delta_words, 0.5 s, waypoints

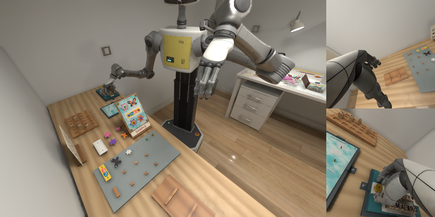R -510 663 1077, 0 100 2, -89 1 -45, 32, tips 15 27 134, 26 74 135, 7 75 135, -11 43 71. L 135 237 415, 0 100 0, 53 0 85, 104, tips 9 10 133, 25 -112 135, 7 -113 135, -11 -113 131. Base. Camera 712, -3 63 78, 100 4 0

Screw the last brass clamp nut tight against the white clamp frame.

R left 1 up 1 tipnear 1 ccw 63 tipright 1 close 6t501505500i500496500m500496500r500500500 L left 1 down 1 near 1 tipaway 0 B500500500
